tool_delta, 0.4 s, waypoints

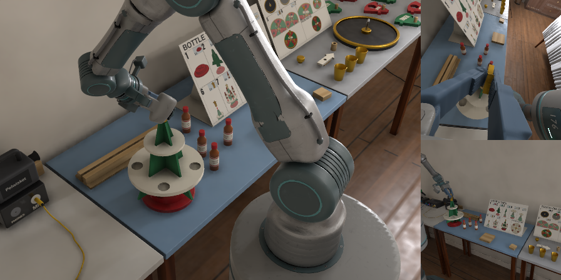R -116 753 1026, 50 71 50, 71 0 -71, 9. Base. Camera 1074, 0 65 76, 100 0 0

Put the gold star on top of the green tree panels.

R495500505501499500491 B500500500
